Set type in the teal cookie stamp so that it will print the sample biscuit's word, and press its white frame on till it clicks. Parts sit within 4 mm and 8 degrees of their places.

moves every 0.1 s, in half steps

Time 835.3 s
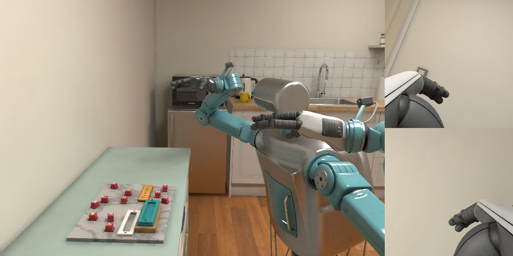C513 R494527541453511413412495547096t515488623i521606624m504606625e517568623 L543537414436529571576538554096t515512623i521394624m504394625e615603386

hold
R502496500 L502496500
R504484501e492494488 L504484501e498488500
R506468501500500502500e490488479 L506470501500500502500e498474502
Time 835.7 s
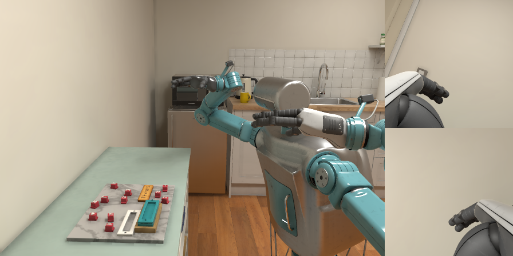C513 R494525541453511413412495547096t515488623i521606624m504606625e516568622 L544535414435529571576538554096t515512623i521394624m504394625e615601386

R506456501e494478478 L506456501e502460502
R504448501e496470479 L504448501e506448501
R502444500e499464477 L500444500e508442500
R500450500e501466484 L500450500e510448502
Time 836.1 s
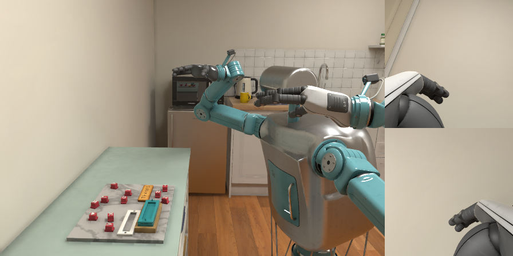C513 R495514541453511412412494547096t515488623i521606624m504606625e515562617 L545524415435529571575538553096t515512623i521394624m504394625e616591386

R500452500e505468487 L500452500e510450502
R500456500e506468489 L500456500e509454504
R498458500e508470491 L500458500e509456504
R498456500e506470489 L498456500e509454504
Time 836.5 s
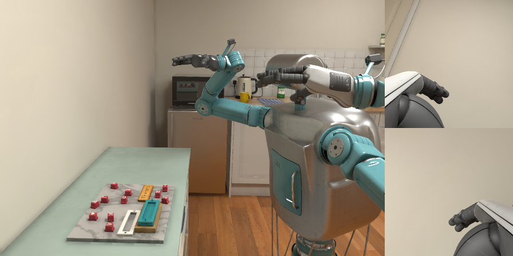C513 R495504541453511412412494547096t515488623i521606624m504606625e517555615 L545514415435529571575538553096t515512623i521394624m504394625e618581386

R498456500e507468487 L498454500e510452502
R498458500e505470487 L498456500e510454502
R498460500e505472487 L498462500e507458504
R496460499e504474482 L496462499e505458503
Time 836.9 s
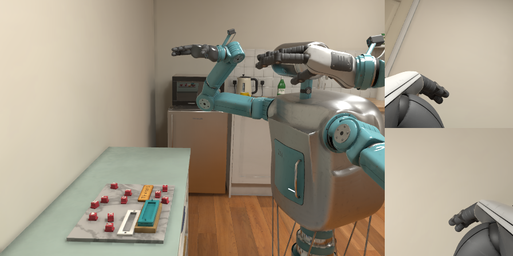C513 R495495541453511413412494547096t515488623i521606624m504606625e518549612 L544505415435529571575538553096t515512623i521394624m504394625e620571387

R496464497e502478480 L496464499e504460503
R496476499e502488482 L496474499500500498500e501470504
R494490499500500498500e498500481 L496488497e497486505
Re497504485
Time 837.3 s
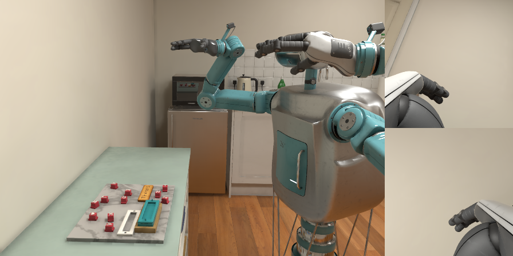C513 R494491541453511412412495547096t515488623i521606624m504606625e518546608 L544501414436529571576538553096t515512623i521394624m504394625e620565388

hold
hold
hold
hold
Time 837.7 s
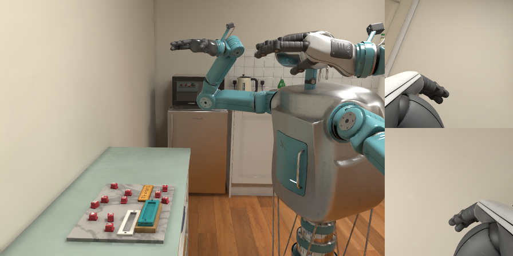C513 R494491541453511413412495547096t515488623i521606624m504606625e518547607 L544501414436529571576538553096t515512623i521394624m504394625e620565388

B502500500
B509497500
B522494501
B536490501
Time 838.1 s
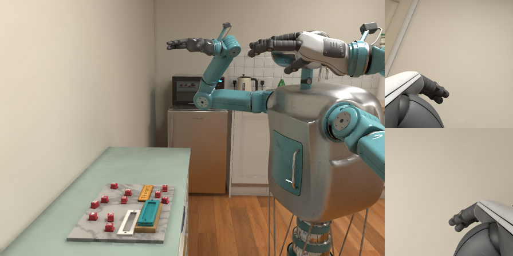C513 R488491541453511412412495547096t515488623i521606624m504606625e513546607 L538501414435529571575538554096t515512623i521394624m504394625e615565388

B547487501
B554486501
B557485501
B556485501
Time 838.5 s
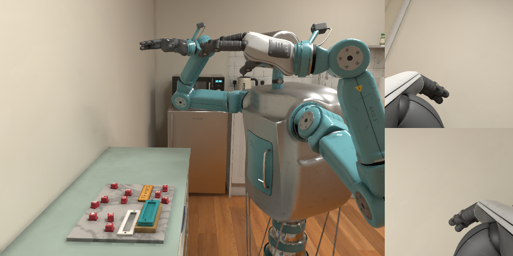C513 R462491541453511412412495546096t515488623i521606624m504606625e489546608 L513501415435529570576537554096t515512623i521394624m504394625e592565389

B552486501
B544488501
B533491501
B519495501
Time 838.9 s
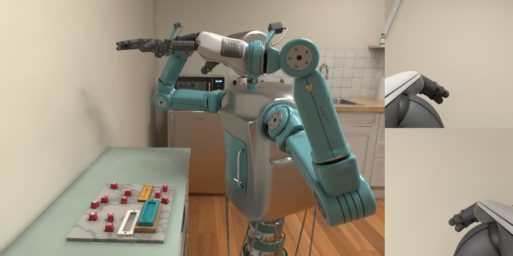C513 R443491541454512412411495546096t515488623i521606624m504606625e468546608 L494501415435529570575537554096t515512623i521394624m504394625e572565389

hold
hold
hold
hold
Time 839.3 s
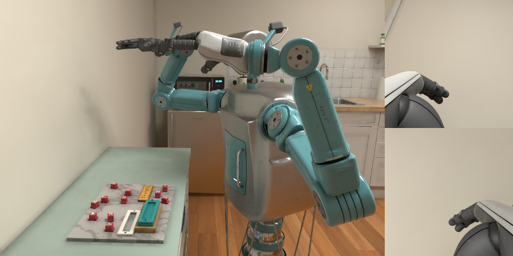C513 R444491541454511412411495546096t515488623i521606624m504606625e467546608 L495501415435529570575538554096t515512623i521394624m504394625e571565389

hold
hold
hold
hold
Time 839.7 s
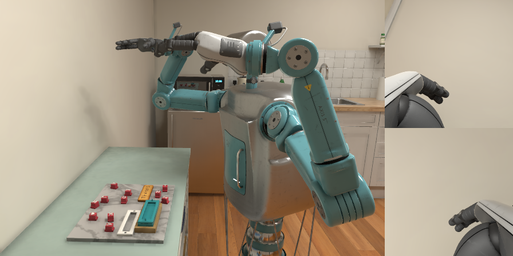C513 R444491541454511412411495546096t515488623i521606624m504606625e467546608 L494501415435529570575538554096t515512623i521394624m504394625e571565389

hold
Lm500503500
Li498500500m500520498
Li496500500m500547483
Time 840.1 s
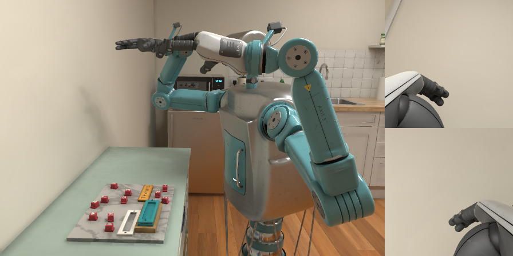C513 R444491541454511412411495546096t515488623i521606624m504606625e467546608 L494501415435529570575538554096t515512623i520394624m504406625e571565389

Li495500500m502556459
Lm502541454
Li498500500m502517466
hold
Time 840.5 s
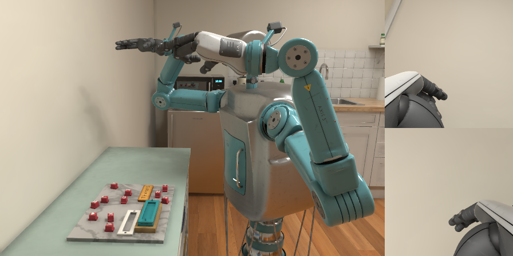C513 R444491541454511412411495546096t515488623i521606624m504606625e467546608 L494501415435529570575538554071t515512623i516396624m506456577e571565389

Lm500501495
Lt500499500i499501500
L495514511498508498500t500494501i499507501m500500499
L490532526497518493500t500489501i500511501
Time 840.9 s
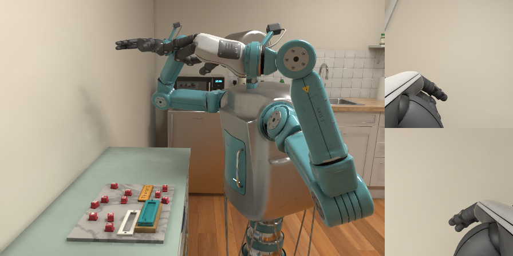C513 R444491541454511412411495546096t515488623i521606624m504606625e467546608 L494503416438531572578537551066t515509624i515400625m506457574e570565389

L481556547494532490500t500485501i500514501
L474576564490546488500t500487500i500513500
L469588575487552485500t500488500i500513500
L467590577485554486500t500487500i500512500
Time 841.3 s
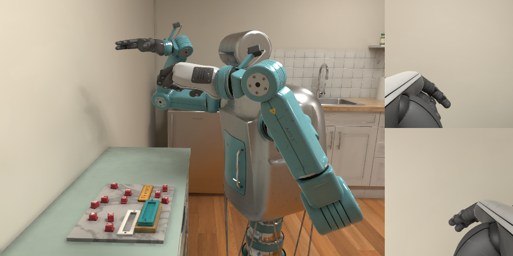C513 R444491541454511412411495546096t515488623i521606624m504606625e467546608 L489519431467541585593531520041t515493624i515416625m506456574e567570390

L468590579484554488500t500491500i500507500
L468590579484554488500t500499500i500501500
L468590581482552490500t500498500i500502500e428518513
L466590581481552494500t500492499i501510499m500500499
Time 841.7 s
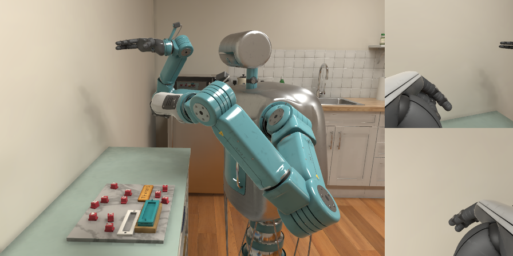C513 R444491541454511412411495546096t515488623i521606624m504606625e467546608 L484539448505553585595524480033t515487624i515421625m506456574e556572392

L467592583480554496500t500501500i500501500m501500500
L467592583480552498500t500499500i500501500m500500501
L469590585480552500500i500496500m500500501
L471590586479552502500t500499500i500499500
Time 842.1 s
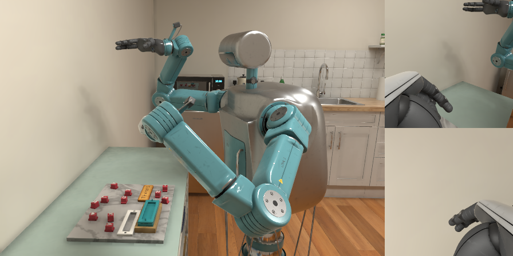C513 R444491541454511412411495546096t515488623i521606624m504606625e467546608 L479559465536564568579517442030t515485624i516423625m506456575e536578400

L471590586479552504500
L471590586480552506500
L472590588482552508500
L472592588481552510500
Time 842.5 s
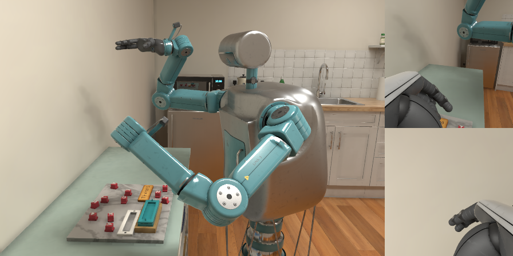C513 R444491541454511412411495546096t515488623i521606624m504606625e467546608 L474578482555573541550510414029t515484624i516423625m506456575e518581416

L475592587483552511500
L475590587483550513500
L478584581486548515500e445478582
L482574574489544514500e450462567
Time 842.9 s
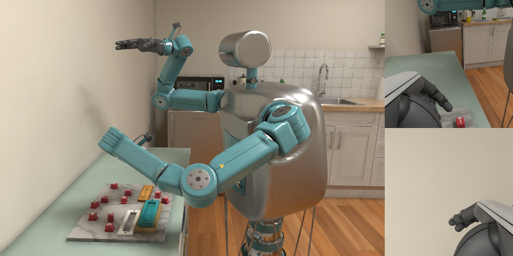C513 R444491541454511412411495546096t515488623i521606624m504606625e467546608 L469597498558581511515503401029t515484624i516423625m506456575e504580435

L486558554491532512500e464466553
L488540536496520509500
L494520519499512506500
L498508508
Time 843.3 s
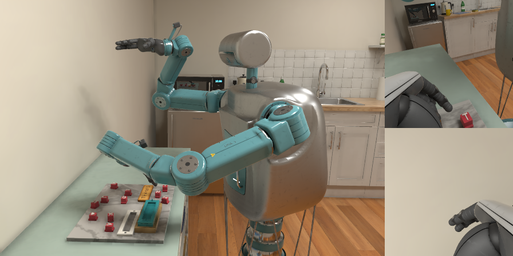C513 R444491541454511412411495546096t515488623i521606624m504606625e467546608 L467604505555584500501500400029t515484624i516423625m506456575e498575444

hold
hold
L517504514t500499500
L535512528500498502500t500495500i500504500
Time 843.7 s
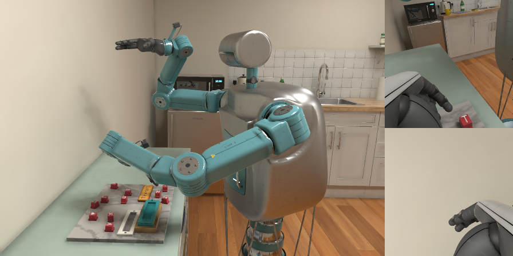C513 R444491541454511412411495546096t515488623i521606624m504606625e467546608 L470605507554584500501500400029t515484624i516423625m506456575e499576444

L536524531
L525532524t500495500i500504500
L513534513t500496500i500504500
L505528505t500496500i500504500
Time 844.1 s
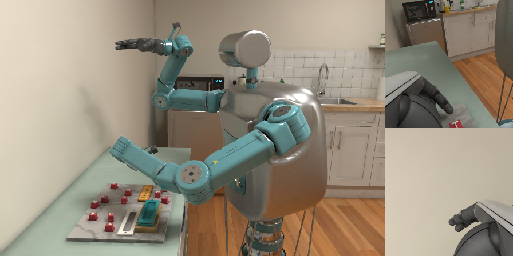C513 R444491541454511412411495546096t515488623i521606624m504606625e467546608 L474611511554584501501500400021t516478624i516428625m506456575e502581444

L502516500t500496500
Lt499496500i499504500
Lt499496500i499504500
Lt500496500i500504500
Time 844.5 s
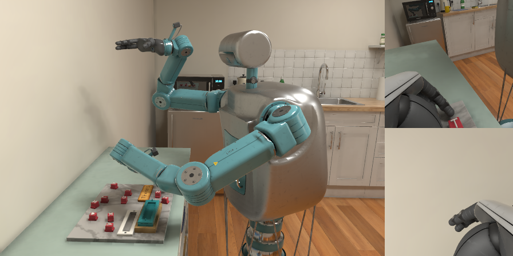C513 R444491541454511412411495546096t515488623i521606624m504606625e467546608 L474613511554584501502500400014t515474624i515432625m506457575e502582444

Lt500496500i500505500
Lt500496500i500505500
Lt500496500
Lt500496500i500505500
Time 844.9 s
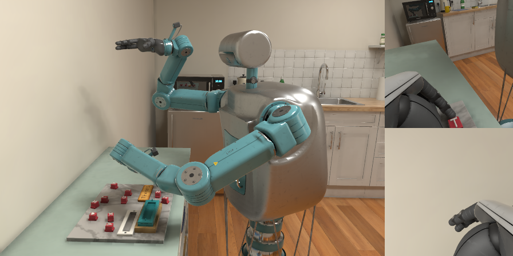C513 R444491541454511412411495546096t515488623i521606624m504606625e467546608 L474613511554584501502500400007t515469624i515437625m506457575e502582444

Lt500496500i501505500
Lt500499500i500501500
Lt501495498i501504498m500500499
Lt501491497i501508497m500500497
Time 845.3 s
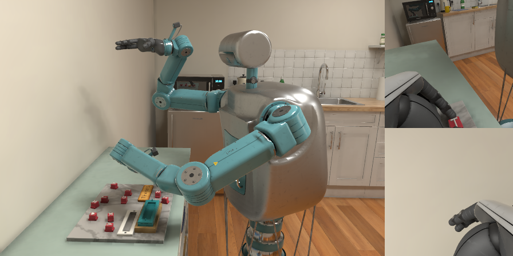C513 R444491541454511412411495546096t515488623i521606624m504606625e467546608 L474612511554584501502500400006t515468624i516439625m506456574e502582444

Lt501488496i502511496
L498486498500498500500m500500497
L499458496500496500500m500500497
L497444485500484500500m500500497
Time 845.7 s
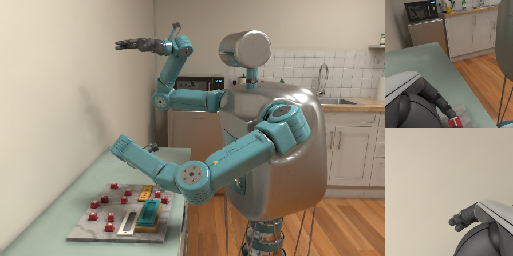C513 R444491541454511412411495546096t515488623i521606624m504606625e467546608 L474607510554584502504500400004t516467624i516439625m506456570e502581443

L495450466500466500500m500500497
L495466450500450498500e537504416
L492482441500442498500m500500497
L492492441502440498500
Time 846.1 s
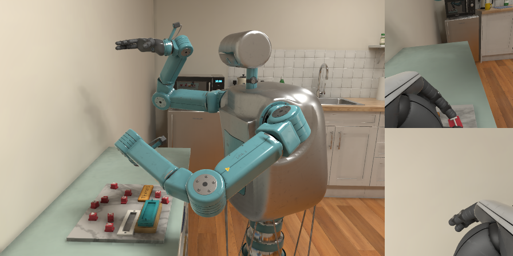C513 R444491541454511412411495546096t515488623i521606624m504606625e467546608 L473601500550584521540500408004t516467624i516439625m506456567e508581428

L496498446500440500500
L495500448500440500500m500500497
L495500448500438500500
L497498448500438498500
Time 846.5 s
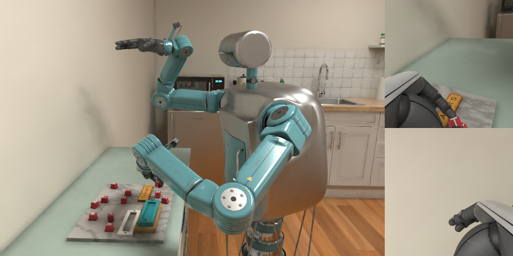C513 R444491541454511412411495546096t515488623i521606624m504606625e467546608 L471601490535584541576500434004t515467624i516439625m507456564e523584413

L499498449500440498500m500499498
L497498448502440500500
L496500446500438500500
L496500442500440500500
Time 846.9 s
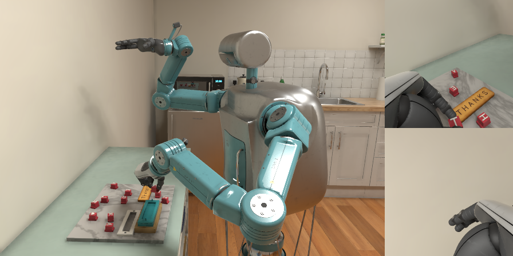C513 R444491541454511412411495546096t515488623i521606624m504606625e467546608 L469600479514584552596500473005t515467624i516439625m507455563e537583403

L495502439500446500500
L495510448500458500500
L495520466500476500500
L498522483500490500500
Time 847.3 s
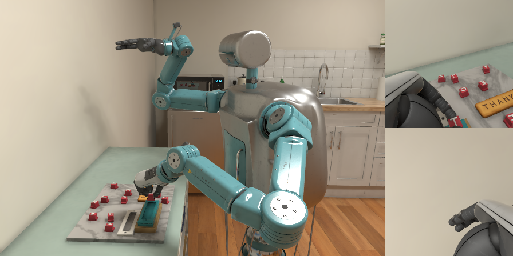C513 R444491541454511412411495546096t515488623i521606624m504606625e467546608 L468603470501584554600500498005t515467624i516439625m507455563e546582398

hold
L500504498
hold
hold
L502504500500498500500
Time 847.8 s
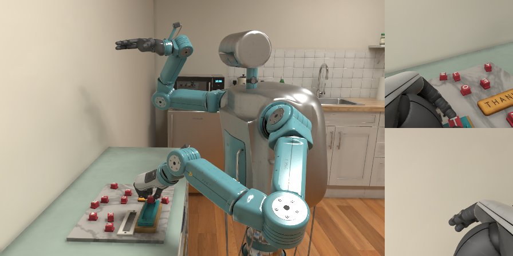C513 R444491541454511412411495546096t515488623i521606624m504606625e467546608 L468604470500584554600500499005t515467624i516439625m507455563e548582398

L502506500500496500500
L502508500
L502510502
L500510502
